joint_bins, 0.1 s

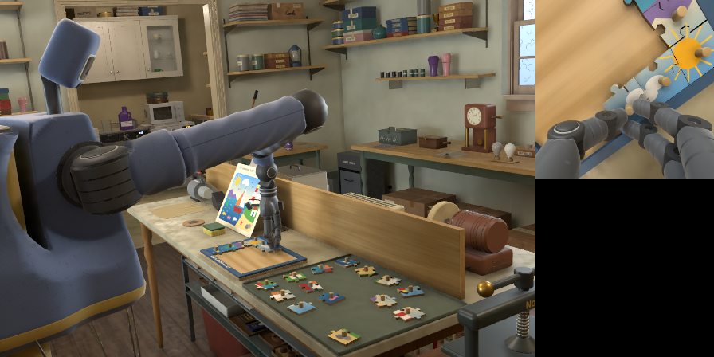R joints 101 8 -112 89 -69 10 133, 780 106 44, 1 2 -100, 79 62 2, 0, tips 0 -8 176, 15 19 178, -15 8 177. Torso joints 640. Base. Camera -372 -1386 656, 60 78 -20, 78 -62 -8

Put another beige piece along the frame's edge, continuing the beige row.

128 128 128 128 128 128 128 0 128 128 128 128 128 128 128 128 128 128 128 128 128
